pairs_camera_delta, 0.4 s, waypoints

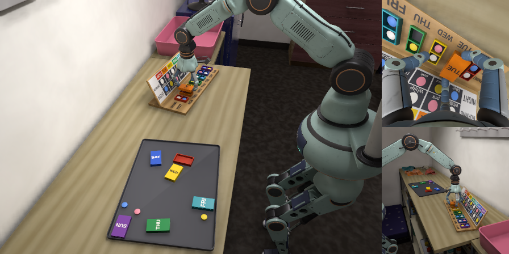R -11 -201 1303, 4 70 71, -42 66 -62, 71, tips 0 -43 145, 38 21 145, -39 22 146. Base. Camera 741, 0 -77 -64

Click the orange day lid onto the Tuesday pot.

position x=+0 y=+2 z=+2 rotation rx=+0.2 ry=+0.0 rz=+0.2 grip=-15 thumb thumb_x=+0 thumb_y=+0 thumb_z=+0 index index_x=-16 index_y=-2 index_z=-3 middle middle_x=+16 middle_y=-2 middle_z=-3
